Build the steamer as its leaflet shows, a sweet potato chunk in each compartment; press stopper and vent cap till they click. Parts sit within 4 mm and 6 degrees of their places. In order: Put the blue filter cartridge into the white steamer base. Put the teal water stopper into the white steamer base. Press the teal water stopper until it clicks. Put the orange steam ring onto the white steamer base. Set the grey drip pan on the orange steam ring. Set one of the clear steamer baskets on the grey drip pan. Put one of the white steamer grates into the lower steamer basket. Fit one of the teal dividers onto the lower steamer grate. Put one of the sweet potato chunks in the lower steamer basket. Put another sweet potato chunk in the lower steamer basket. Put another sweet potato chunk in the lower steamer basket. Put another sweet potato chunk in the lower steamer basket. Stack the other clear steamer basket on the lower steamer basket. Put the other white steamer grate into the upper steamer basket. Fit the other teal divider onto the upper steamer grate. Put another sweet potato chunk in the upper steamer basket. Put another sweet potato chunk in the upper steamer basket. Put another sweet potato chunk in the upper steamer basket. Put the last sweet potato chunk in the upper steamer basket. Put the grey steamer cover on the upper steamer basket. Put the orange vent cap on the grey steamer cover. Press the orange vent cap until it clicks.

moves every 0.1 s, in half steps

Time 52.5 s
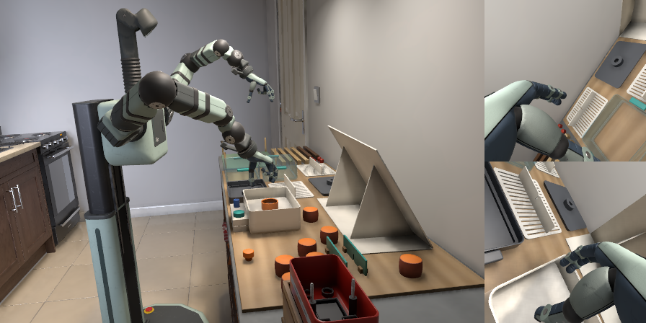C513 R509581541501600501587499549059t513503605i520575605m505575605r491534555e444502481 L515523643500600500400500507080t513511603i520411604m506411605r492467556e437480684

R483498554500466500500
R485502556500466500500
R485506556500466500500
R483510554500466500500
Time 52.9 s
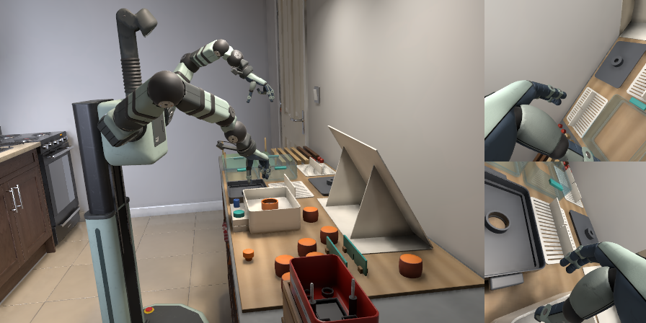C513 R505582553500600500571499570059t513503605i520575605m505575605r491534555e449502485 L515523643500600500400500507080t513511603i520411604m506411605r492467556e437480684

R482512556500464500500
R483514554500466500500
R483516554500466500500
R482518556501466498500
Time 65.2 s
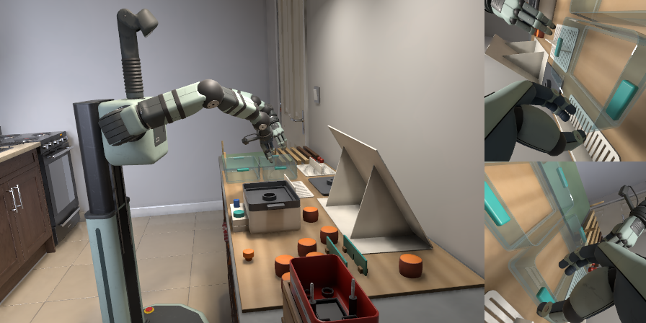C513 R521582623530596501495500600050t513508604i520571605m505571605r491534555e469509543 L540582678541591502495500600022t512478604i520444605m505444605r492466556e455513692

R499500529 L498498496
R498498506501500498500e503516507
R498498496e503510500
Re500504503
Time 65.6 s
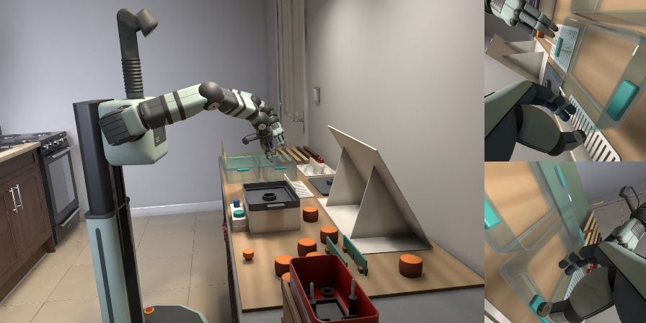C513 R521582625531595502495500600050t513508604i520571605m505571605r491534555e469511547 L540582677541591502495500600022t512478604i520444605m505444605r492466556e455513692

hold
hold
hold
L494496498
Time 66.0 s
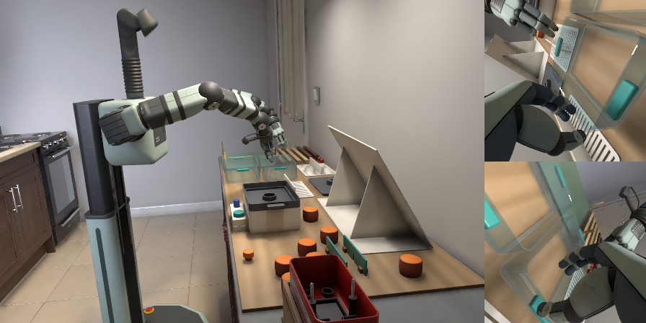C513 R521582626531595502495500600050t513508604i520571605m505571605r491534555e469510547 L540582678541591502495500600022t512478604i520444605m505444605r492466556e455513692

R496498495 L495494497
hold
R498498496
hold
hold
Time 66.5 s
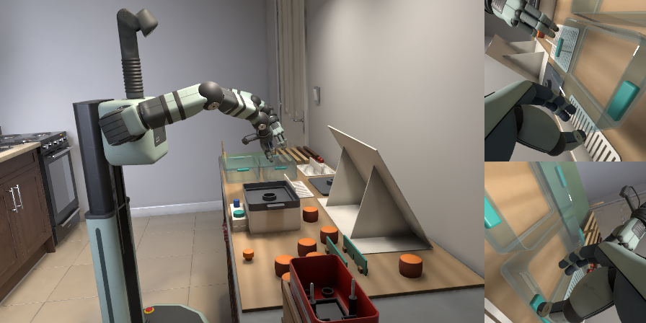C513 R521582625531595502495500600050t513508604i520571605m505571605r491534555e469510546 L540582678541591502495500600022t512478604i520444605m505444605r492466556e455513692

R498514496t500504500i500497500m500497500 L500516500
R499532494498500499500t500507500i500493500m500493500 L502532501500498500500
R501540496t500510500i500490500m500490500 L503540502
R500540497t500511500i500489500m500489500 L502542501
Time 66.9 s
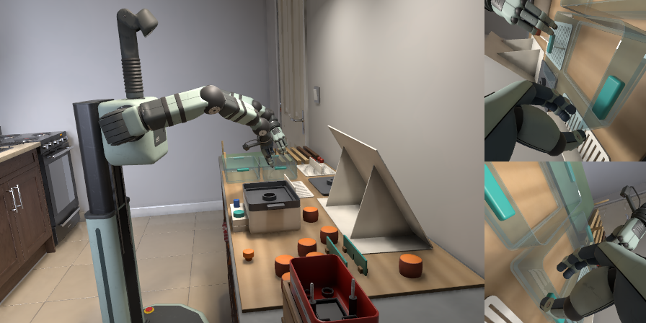C513 R522589625531595501495501600034t513516605i520563605m505563605r491534555e470514547 L541589678541591502494500600022t512478604i520444605m505444605r492466556e457516692

R497538498t500503500i500498500m500499500 L498540499
R495530497t500510498i500495499m500496499r500500498 L497532498
R495516497t499500500i500497500m500497500r500499500 L495516497
Rt499500500i500499500m500498500
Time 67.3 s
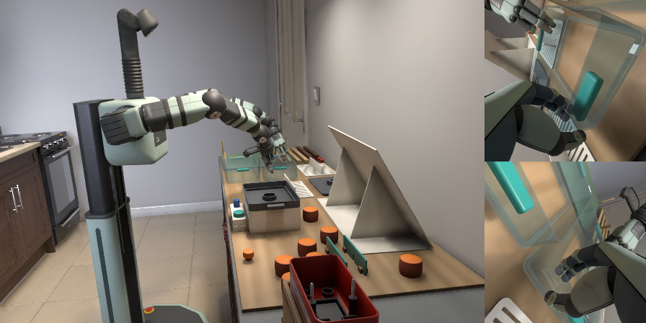C513 R521595625531595501495501600023t512522604i520557605m505558605r491534555e471518548 L541595678541591503494500600022t512478604i520444605m505444605r492466556e458520691

Rt501505499i500497499m500497499r501500500
Rt500500501i500499500m500499500r500500501
Rt500501500i500499500m500499500 Lt500499500i500502500m500501500
Ri500501501 Lt500496500i500505500m500505500
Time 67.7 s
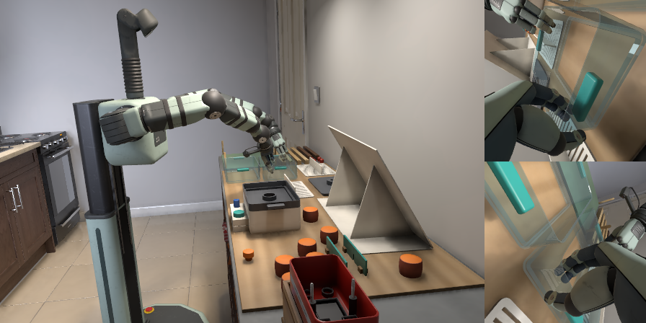C513 R521595625531595501495501600021t513523604i520556605m505556605r491533556e471518548 L541595678541591503494500600020t512477604i520445605m505444605r492466556e458520691

Rt500503500i500497500m500496500 Li500505500
Rt500504500i500495500 Lt500496500i500505500m500505500
Ri500495500m500496500 Lt500496500i500505500m500505500
Rt500504500i500495500m500496500 Li500505500m500505500
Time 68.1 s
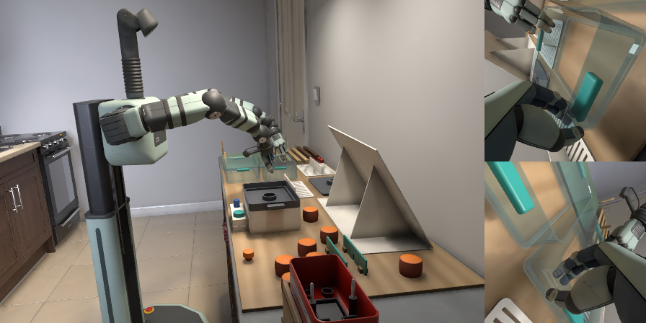C513 R521595625531595501495501600013t513526604i520552605m505552605r491533556e471518548 L541595678541591503494500600009t513472604i520451606m505451605r492466556e458520691

Rt500504500i500495500m500496500 Lt500496500i500506500m500505500
Ri500495500m500496500 Lt500496500i500506500m500505500
Rt500504500i500495500m500496500 Lt500496500m500505500
Rt500504500i500494500m500496500 Lt500496500i500501499m500500499
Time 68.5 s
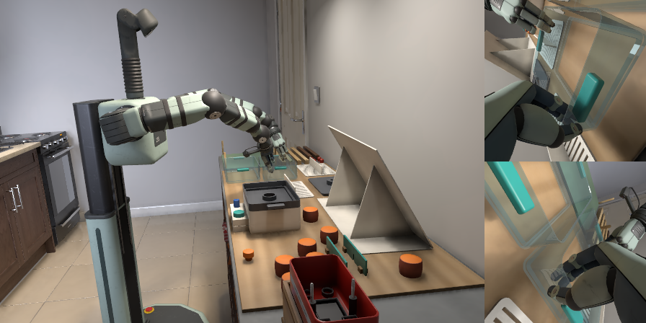C513 R521594625531595501495501600003t513531604i520546606m505547605r491533556e471518548 L541595678541591502494500600001t513469604i520455606m506455606r492466556e458520691

Rt500504500i500499499m500495500 Lt500499500i500503499m500502499
Rt500504500i499500499m500497500 Lt501494498i499507498m499505498r500500499
Rt500502499i499495498m500499499 Lt501488495i498509497m499508497r500500497
Rt501508497i498491498m500496497r500501498 Lt502483493i497510496m499509496
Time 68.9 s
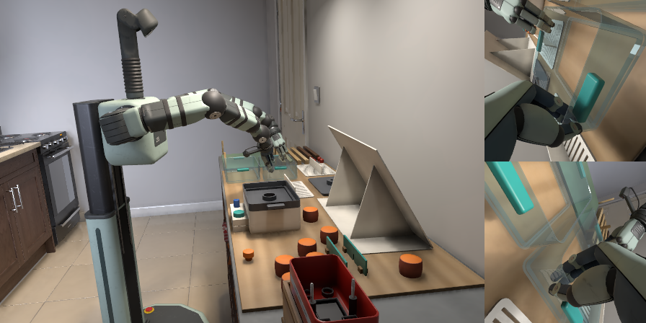C513 R521594625531595501495500600000t513533604i520546606m505546606r491533556e471518548 L541595678541591502494500600000t513468604i521457606m505457605r492466554e458520691

Rt501513495i498489497m499493496r500500497 Lr500500497
Rt502515494i497488496m499492496 Lr500500498
Rt502515494r500500498 Li496510496r500500498
Rr500500498 Lr500500498
Rr500500498
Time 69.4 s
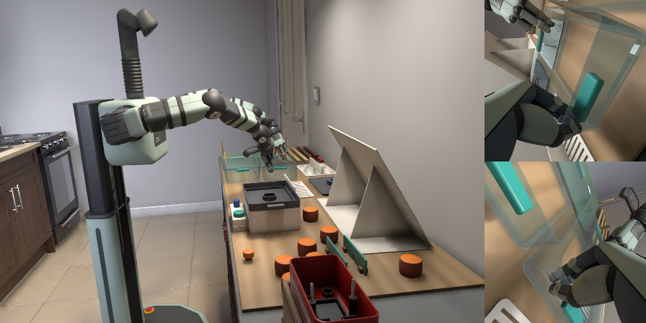C513 R521594625531595501495500600000t513534604i521544606m505545605r491534552e471518548 L541595678541591502494500600000t513467604i519457606m505457605r492466550e458520691

Rr500500498 Lt502485494r500500498
hold
R498494496r500501498 L497492500
R501470496 L500468500r500499499
R505438496 L504438501
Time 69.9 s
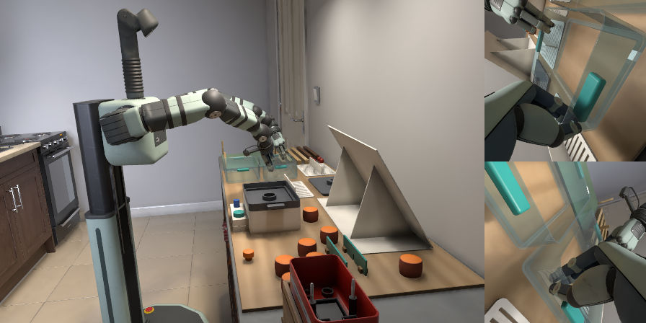C513 R522592625531595501495500600000t513534604i521544606m505545605r491535549e470516548 L541593678541591502494500600000t513467604i519457606m505457605r492466549e458519691

R513416495r500501498 L516416499
R519410491 L519408494t501485494r500499499
R501422471500498500500e493462478 L500420476
R476440448e495456442 L472440453e476464510
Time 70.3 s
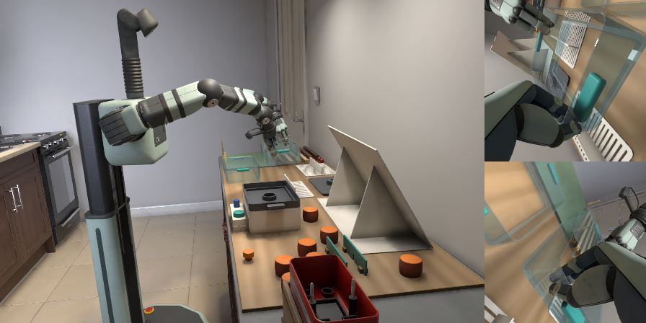C513 R524575623531595501495501600000t513534604i521544606m505545605r491535548e468507546 L544576676541591502495500600000t513467604i519456606m505457605r492465548e457510690

R467460422e493458421 L464458427e475472514
R470478407e491468413 L469474409e487482505
R479486399 L477484402
R484490398500498500500 L482490401502498501500
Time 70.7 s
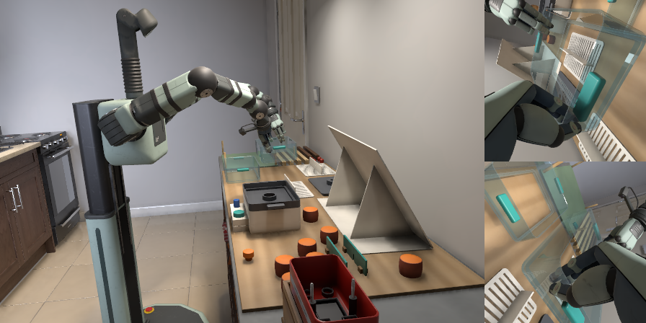C513 R519569604531595501495500600000t513534604i521544606m505545605r491535547e466498526 L538570658541591502494500600000t513467604i519456606m505457605r492465547e452505692

R486490399 L484488402
R486490399 L484486402
R483490400 L483486404
R482490398e468496428 L482486401501498498500e523492472
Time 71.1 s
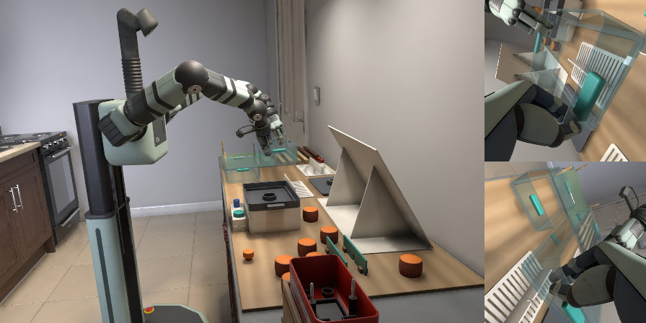C513 R517567583531595502494500600000t513534604i521544606m505545605r491535547e460495509 L535568636540591503494500600000t513467604i519456606m505457605r492465547e455501687

R483488397500498500500e465500428 L482488401
R486490396e462500433 L482490401
R486490396e459500441 L485488401
R486490396e458500445 L484488402
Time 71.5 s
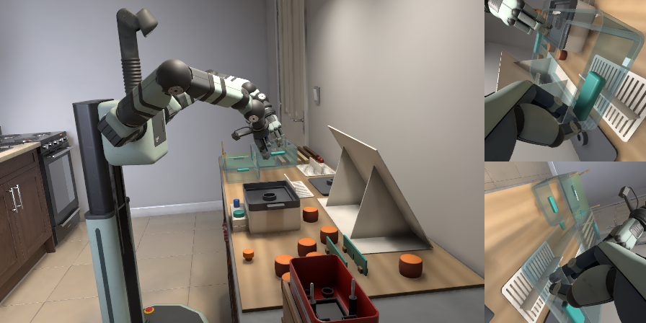C513 R514565561531595503493499600000t513534604i521544606m505545605r491535547e451494493 L532566614541591504493499600000t513467604i519456606m505457605r492465547e461499679

R486490396e457502450 L483490404501498498500
R484492398497498500500e458504455 L483490404
R484494398 L483492404
R484496398 L485494404500498500500
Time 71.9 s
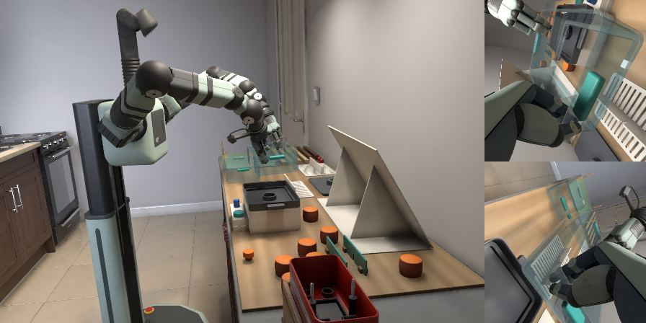C513 R511564538531595503492500600000t513534604i521544606m505545605r491535547e441495482 L529564592541591504492499600000t513467604i519456606m505457605r492465547e467495666

R484496398500500500500 L486494406
R484496398 L484494405
R484496398 L484496405
R487496397 L486496406501498498500
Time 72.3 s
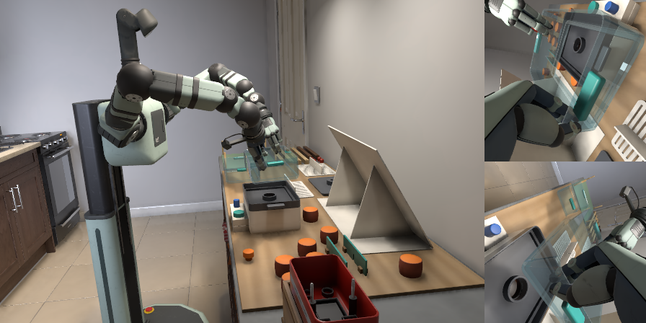C513 R508563516531595504492499600000t513534604i521544606m505545605r491535547e432496475 L526563570541591504492499600000t513467604i519456606m505457605r492465547e471494649

R486496399497498500500 L486496406e512508415
R487500402 L485500411t500486494r500499499
R489512426 L489514436
R492524453 L493524461498498499500
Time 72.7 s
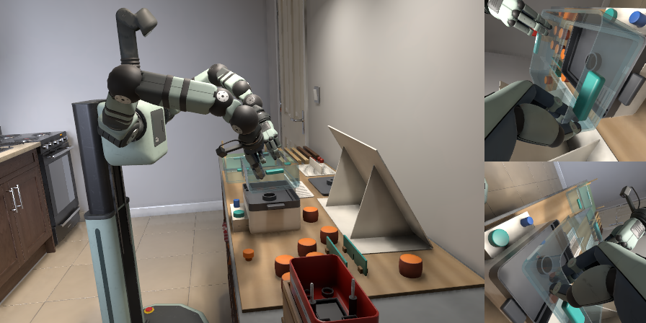C513 R506564497531595504490499600000t513534604i521544606m505545605r491535547e429497473 L523565550541591505491498600000t513467604i519456606m505456605r492464547e472495632

R495518479 L498518486
R497504493
hold
hold
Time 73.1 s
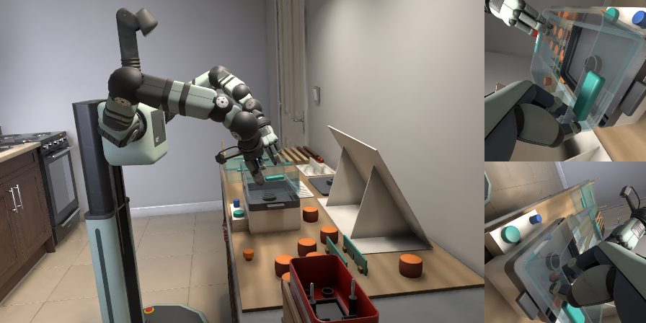C513 R506567494531595504491499600000t513534604i521544606m505545605r491535547e429498472 L523567548541591504491500600000t513467604i519456606m505456606r492464546e473497630

hold
R498500496499502502500 L502502504502500501500
R498504499499502504500 L504508505502502504500
R500504500499502504500 L505510506501502506500
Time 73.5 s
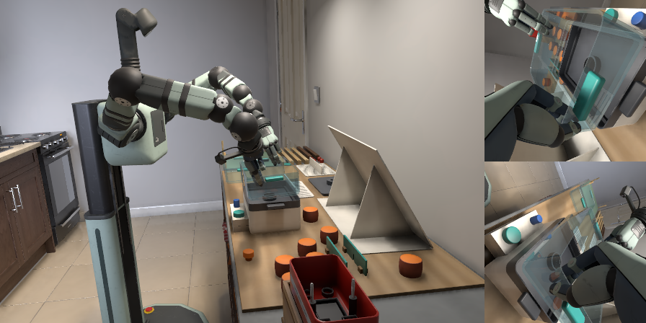C513 R506568494530595504491499600000t513534604i521544606m505545605r491535547e429498472 L523568547540592504492499600000t512467604i519456606m505456606r492464546e473498629

R500504500499504504500 L507508507
R498504499498504503500 L504508508500500503500
R498504499 L503508507
R497506498499500502500t502515494i496488495r500501499 L501510506499500502500
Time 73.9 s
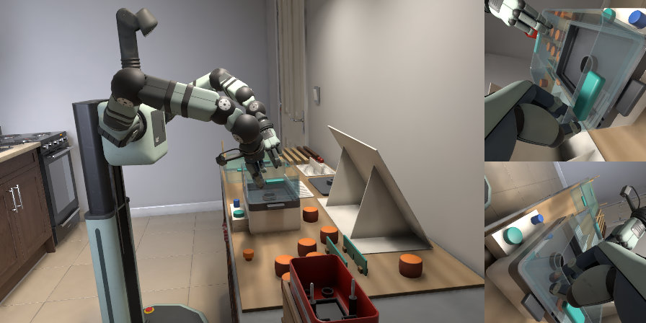C513 R506569494528596503493499600000t513534604i521544606m505545605r491535547e430499473 L524570547537593504493499600000t512467604i519456606m505456606r492464546e474499629

R498508499499500502500 L501510506
R498508499 L503510507
R498508499 L503510507
R498504499 L500506507
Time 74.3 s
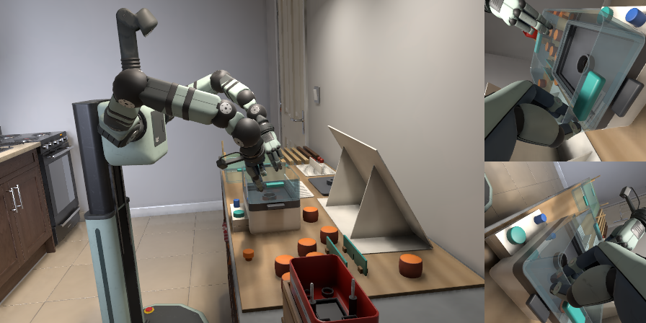C513 R506572494527596503493499600000t512534604i519544606m505545605r491536547e431500473 L524573547537593503493500600000t512467604i519456606m505456605r492464546e475501629

R498500499
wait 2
R499498502500500500500 L499498502500500500500
Lt499486495
hold
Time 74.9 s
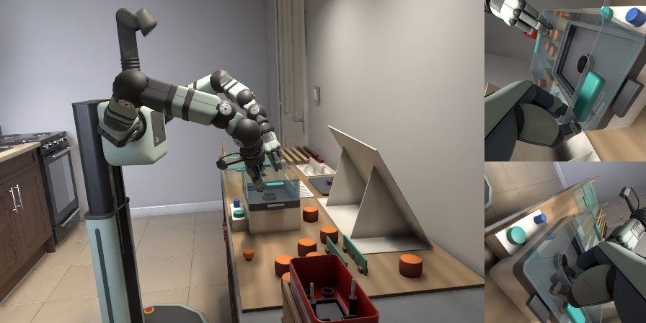C513 R506572494527596503492499600000t512534604i518544606m505545605r491536546e431500473 L524573547537593503493500600000t512467604i519457606m505457605r492464546e475501628

hold
R498498503
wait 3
Rt502513495i499490496m500494497 Lt500487495i499508497m499506497
Rt501506498i500496499m500498499 Lt500495498i500503499m500503499
Rt500499500i499500500m500501500 Lt500501500i499500500m501500500
Ri499500500 Li499500500m500499500
Ri499501500m500501500 Li499499500
Rt500499500i500502500m500501500 Lt500501500m500499500
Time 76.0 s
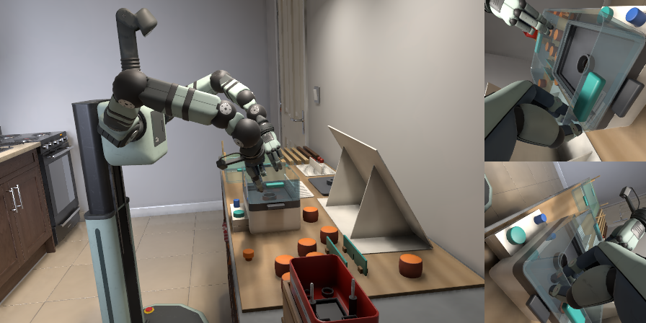C513 R506572494527596503493499600001t512532604i518545606m505546605r491536546e431500473 L524573547537593503493500600001t512469604i519455606m505455606r492464546e475501628

Rt500498500i500504500m500502500 Lt500502500i500498500m500498500
Rt500494500i500506499m500506500r500499502 Lt500506499i500490500m500493499r500501502
Rt501492500i500514498m500508500r500498505 Lt500508500i500486498m500492499r500502505
Rt501495500i501513499m500506500r500498505 Lt501505500i501488499r500502505
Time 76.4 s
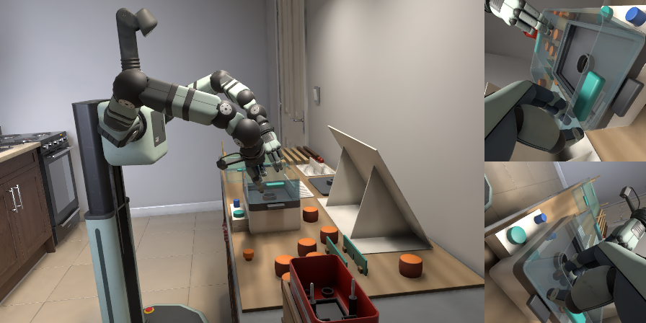C513 R506572494527596503493499600015t512525604i518553605m505553605r491535550e431500473 L524573547537593503493499600015t512475604i519446605m505448605r492465550e475501628

Ri501506499r500499505 Lt501501500i501496499r500501505
Rt500499500i501499500r500499504 Li501502500r500501504
R496496502i501497500 L496496502t500499500r500500503
R497476500m501500500r500500502 L498474503r500500502
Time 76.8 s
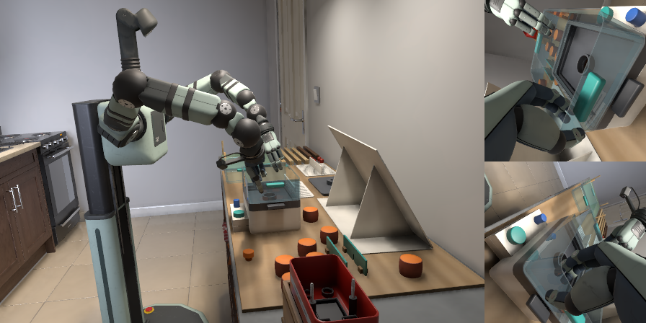C513 R506571494527596503493499600018t512524604i520555605m505555605r491534554e431500473 L524572547537593503493499600016t513475604i520446605m505447605r492466555e475501629

R500450500497502500500 L500446507
R507440522499512502500 L498420513502498501500
R514446552502522504500 L494404518502496501500
R519464570505528503500 L491426547498488503500
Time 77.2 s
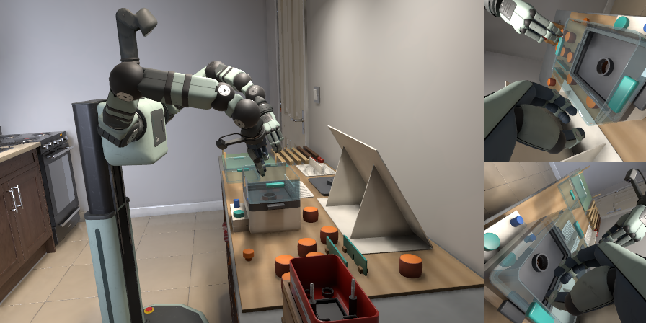C513 R508560501525597500504498600018t512524604i520555605m506555605r491534555e429495474 L524554550536593504491499600016t513475604i520446605m505447605r492466555e470492630

R523486578504534505500 L487466587494478508500e493480579
R525496582504536505500 L486492608493474510500e495494597
R527496583504534505500 L487500614493474510500
R525496579507534505500 L485504610495474511500
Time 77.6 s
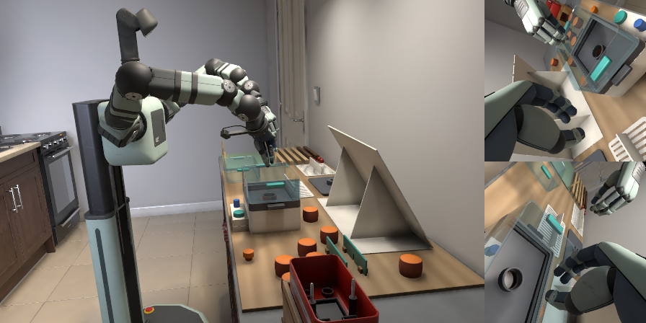C513 R514559519521598497530496595018t512524604i520555605m506555605r491534555e432495476 L521553574528596506471503596016t513475604i520446605m505447605r492466555e468489651

R523496578507534505500 L482504608495472511500
R521498577505534503500 L482504608495472511500
R523498581505536503500e542494535 L485502607494472508500e468516586
R523498581504536505500e545494540 L485504610496474509500
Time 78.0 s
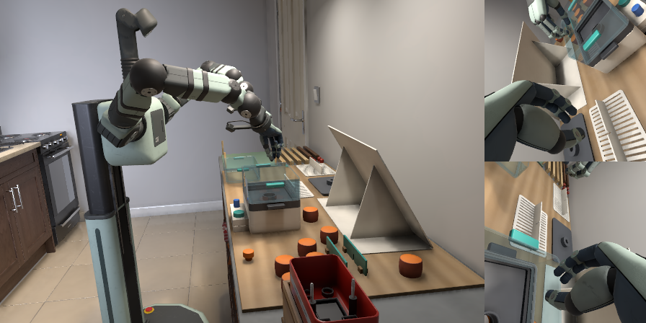C513 R519559536516599496555494583018t512524604i520555605m506555605r491534555e439493482 L517554598520598506451504587016t513475604i520446605m505447605r492466555e460490671

R525498579504534505500 L487504611495474511500
R525504579505534506500 L486504608493474510500
R525512579505534506500 L485504607493472510500
R523526578505534503500 L485504607495472511500
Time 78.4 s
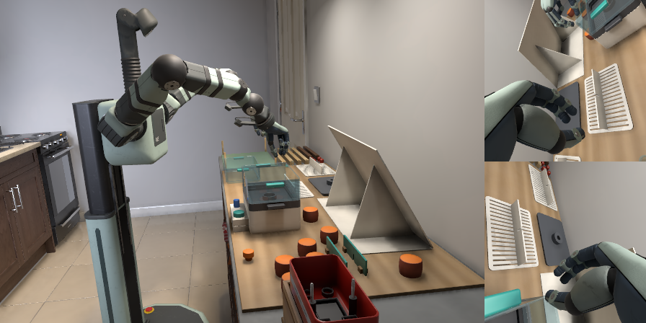C513 R525561554510599496575495566018t512524604i520555605m506555605r491534555e450491494 L514555622511599504433504575016t513475604i520446605m505447605r492466555e449495689

R523538578505534503500 L485502607495474511500
R524550576504536505500 L485502607495474511500e450540553
R524556576504536505500 L486504606496472509500e455544546
R523556575505534503500 L489504588497478508500
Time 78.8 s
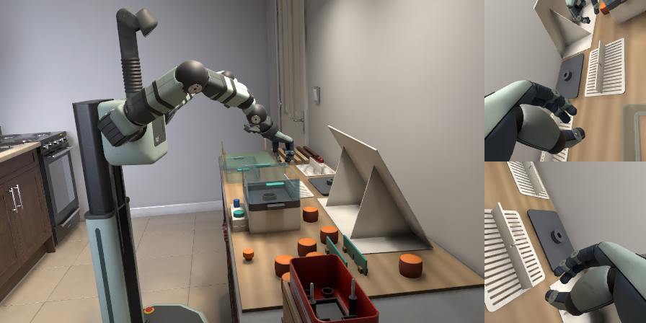C513 R531573571505600496590497543018t512524604i520555605m506555605r491534555e462495512 L510556646503600501420502559016t513475604i520446605m505447605r492466555e437504701

R523558575505534503500 L491500567498482506500
R522558572504534505500 L493498537499490504500
R523556571504534505500 L496498509
R519548560505530503500 L497498498500500500500
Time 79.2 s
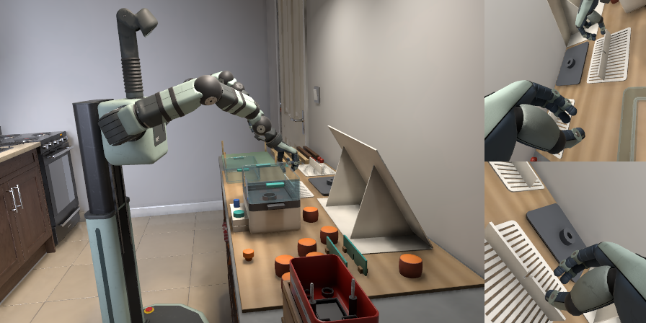C513 R536586588501600499598500518018t512524604i520555605m506555605r491534555e469506535 L509557654500600500416500554016t513475604i520446605m505447605r492466555e433507704

R512536545503522502500
R507518525502512501500
hold
R497498498
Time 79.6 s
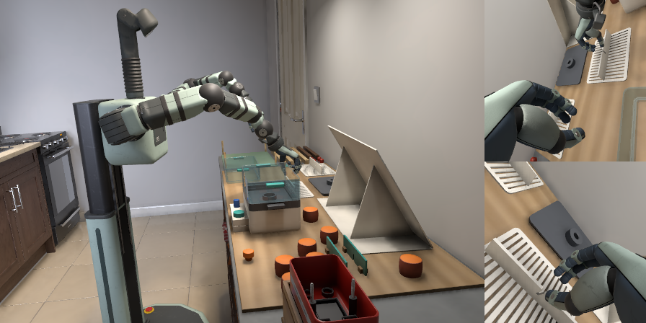C513 R538590593500600500600500510018t512524604i520555605m506555605r491534555e470512545 L509557654500600500416500554016t513475604i520446605m505447605r492466555e433507704

hold
hold
hold
L498500499
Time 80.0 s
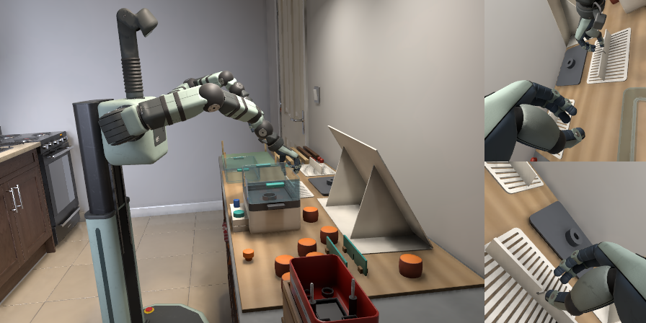C513 R538590593500600500599500510018t512524604i520555605m506555605r491534555e470512545 L509557654500600500416500554016t513475604i520446605m505447605r492466555e433507704

L498500499
hold
hold
R495516494501502498500
R494532491e508528496
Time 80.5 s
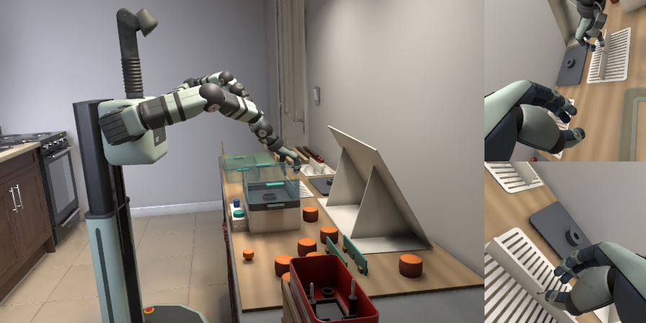C513 R538591593500600500600500510018t512524604i520555605m506555605r491534555e470512544 L510557654500600500416500554016t513475604i520446605m505447605r492466555e433507704

R495540494
R496542495
R497538498
R497530498
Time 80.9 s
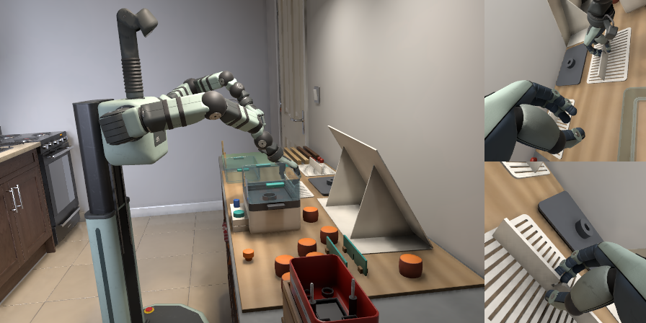C513 R538600592500600501600500509018t512524604i520555605m506555605r491534555e472519544 L510557654500600500416500554016t513475604i520446605m505447605r492466555e433507704

R497518498
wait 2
R497498498
Rt500501500i500499500m500499500
Rt500505500i500495500m500495500
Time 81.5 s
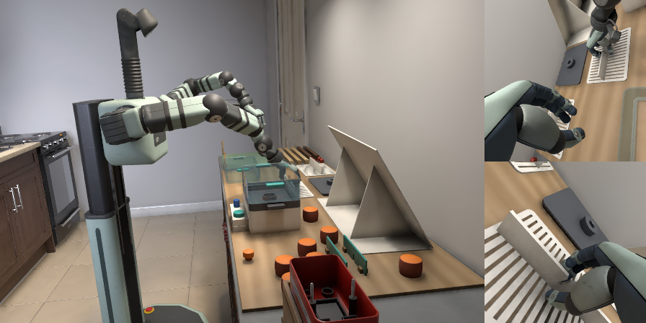C513 R537603592500600500600500510018t512524604i520555605m506554605r491534555e472520545 L510557654500600500416500554016t513475604i520446605m505447605r492466555e433507704

hold
Rt500504500i500495500m500495500
Rt500504500i500495500m500495500
Rt500504500i500495500m500495500
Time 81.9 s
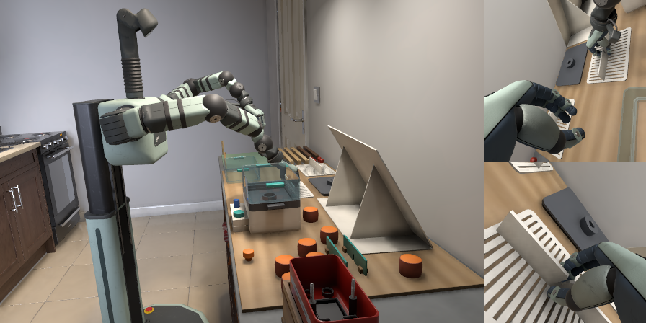C513 R537603592500600500600500510006t513529604i520549605m506548605r491534555e472520544 L510557654500600500416500554016t513475604i520446605m505447605r492466555e433507704

Rt500504500i500494500m500495500
Rt500504500i500494500m499500500
Rt500501499i499498499m499498499
Rt501506498i499497498m499496498r500500499
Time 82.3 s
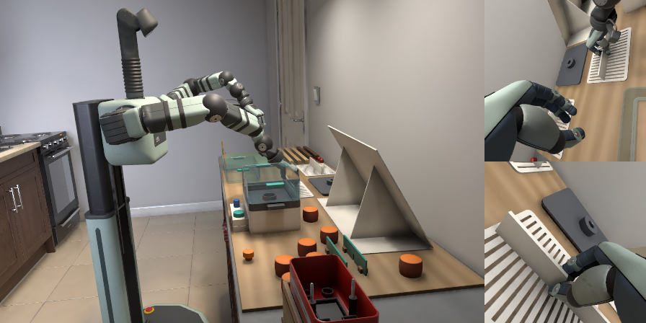C513 R538602592501600501600499509001t513531605i521545606m505546606r491534555e472520544 L510557654500600500416500554016t513475604i520446605m505447605r492466555e433507704

Rt501509497i498496498m500495498r500500497
Rt501509497
hold
Ri499495498r500500498
Rr500500498
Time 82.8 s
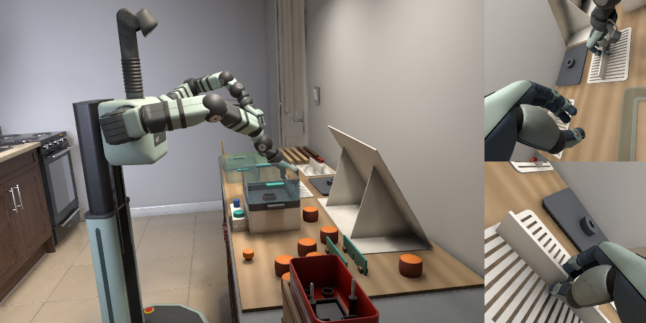C513 R537603592500600500600500510000t513532604i519545605m505545605r491534552e472520544 L510557654500600500416500554016t513475604i520446605m505447605r492466555e433507704

R497494498r500500498
R497468498
R496438495r500501498
R493414485
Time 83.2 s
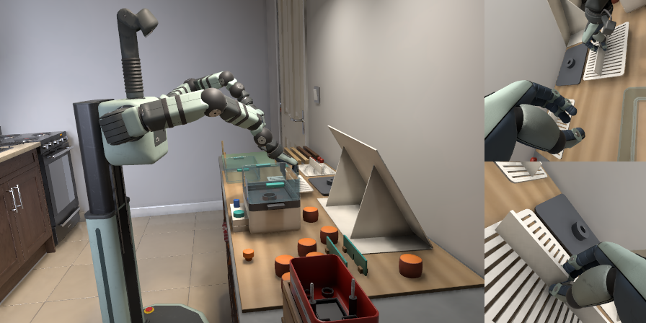C513 R537594592500600500600499510000t513532604i520545605m505545605r491535549e471515543 L510557654500600500416500554016t513475604i520446605m505447605r492466555e433507704

R493400475499500502500
R490394469t500508497r500501498
R489398467499500504500e482444470
R488398465499500504500e481450472
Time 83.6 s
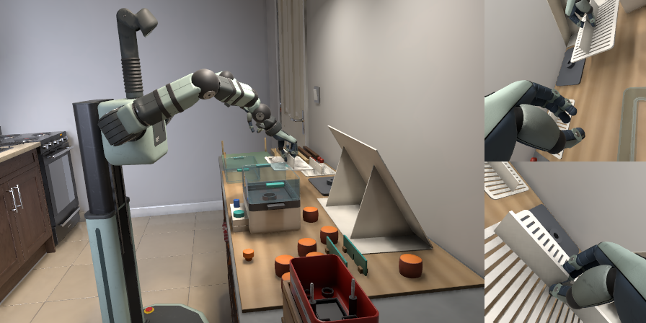C513 R535571585498600500600502509000t512532604i520545605m505545605r491536547e467501536 L510557654500600500416500554016t513475604i520446605m505447605r492466555e433507704

R488402462499500504500
R483414448498500506500
R478430430497498508500
R474454415497498508500
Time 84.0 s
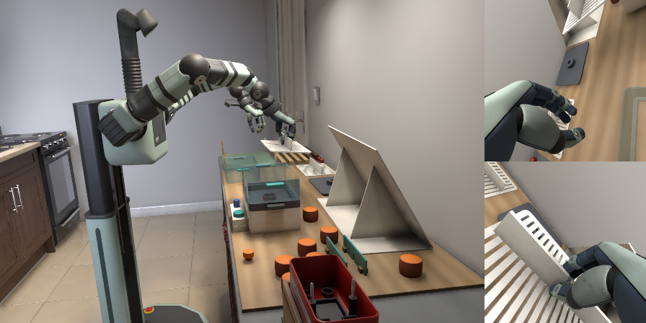C513 R532554572494600498599506510000t512532604i520545605m505545605r491536547e462490527 L510557654500600500416500554016t513475604i520446605m505447605r492466555e433507704

R471474403497500508500
R470484397496500509500
R470486397497500510500
R470486400497500510500e474498437
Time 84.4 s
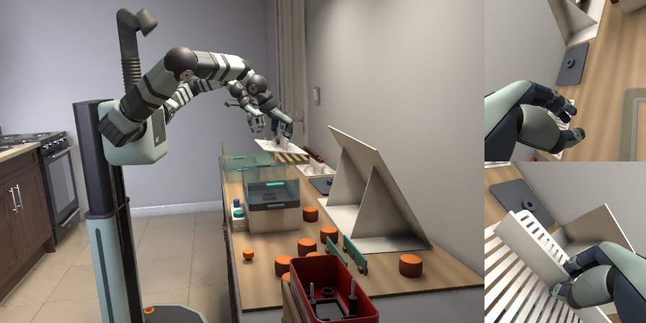C513 R526551550487599496599513509000t512532604i520545605m505545605r491536547e455486511 L510557653500600500416500554016t513475604i520446605m505447605r492466555e433508704

R470484400495498511500e473500441
R469484399495498511500
R469488399496500509500
R470496400496500509500
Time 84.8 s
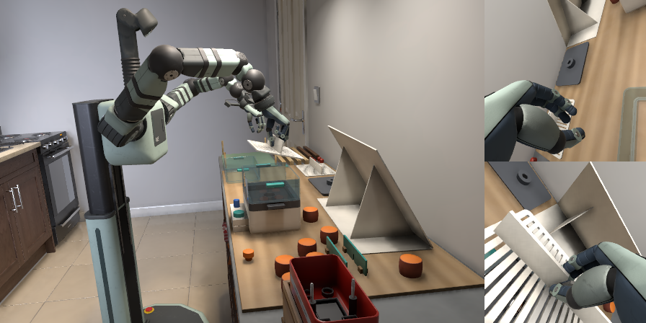C513 R519548528480598492597521510000t512532604i520545605m505545605r491536547e448485498 L510557654500600500416500554016t513475604i520446605m505447605r492466555e433507704

R473506404496500509500
R477520425497500508500
R483528451
R490520476499500502500
